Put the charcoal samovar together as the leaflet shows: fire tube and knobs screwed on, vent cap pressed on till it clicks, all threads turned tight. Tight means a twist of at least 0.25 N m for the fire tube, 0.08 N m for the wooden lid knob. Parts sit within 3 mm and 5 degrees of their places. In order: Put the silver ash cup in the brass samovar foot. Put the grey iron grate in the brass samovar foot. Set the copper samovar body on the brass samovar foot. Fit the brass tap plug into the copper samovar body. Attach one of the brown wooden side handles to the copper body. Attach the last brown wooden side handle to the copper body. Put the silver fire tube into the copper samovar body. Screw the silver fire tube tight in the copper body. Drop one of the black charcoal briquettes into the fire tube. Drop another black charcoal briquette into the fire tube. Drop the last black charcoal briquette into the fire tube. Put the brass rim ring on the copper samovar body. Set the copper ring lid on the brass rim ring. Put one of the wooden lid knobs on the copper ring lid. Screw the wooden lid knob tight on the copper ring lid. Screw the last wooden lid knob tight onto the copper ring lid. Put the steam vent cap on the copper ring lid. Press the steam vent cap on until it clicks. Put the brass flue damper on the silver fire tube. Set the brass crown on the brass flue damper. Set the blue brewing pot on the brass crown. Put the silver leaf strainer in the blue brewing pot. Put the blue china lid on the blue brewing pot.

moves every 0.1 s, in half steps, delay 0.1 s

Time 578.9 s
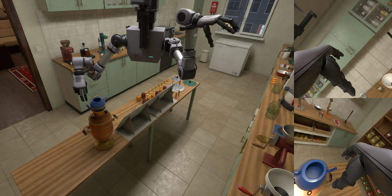C534 R394647473508600501523499403082t515498624i525595626m505595626r489540566l473538559e385645563 L584539438561569462458570558096t515512623i526395624m505394625r484394622l460398603e564601479

R447540491499486496500
R459568503498492500500
R465588516
R468594521500500502500
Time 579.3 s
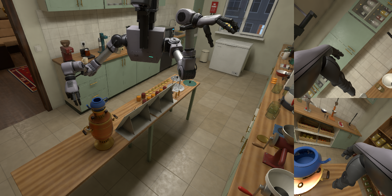C534 R384660473509600501530498405082t515498624i525595626m505595626r489540566l473538559e380642570 L584539438561569462458569558096t515512623i526395624m505394625r484394622l460398603e564601479

R470598521501500504500
R470598521
R472598522499500504500
R472596522499500504500
